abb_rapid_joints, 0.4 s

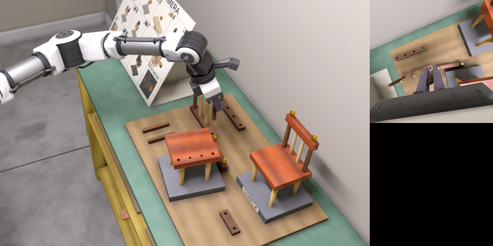R joints -32 86 75 82 -71 -87 -37, 901 -90 160, 36 -6 -93, -17 -99 0, 10. Torso joints 615. Base. Camera 397 -911 1020, 32 64 -70, 91 -42 2
MoveAbsJ [-32.1,86.4,74.8,81.9,-70.7,-87.5,-37.2], vmax, fine, tool0;
g_MoveTo 10.4;
Set_torso [614.6];
Set_base [0.0,0.0,0.0];

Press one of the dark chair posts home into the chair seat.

MoveAbsJ [-27.3,90.5,71.2,86.3,-74.9,-92.3,-39.2], vmax, fine, tool0;
g_MoveTo 0.2;
Set_torso [613.0];
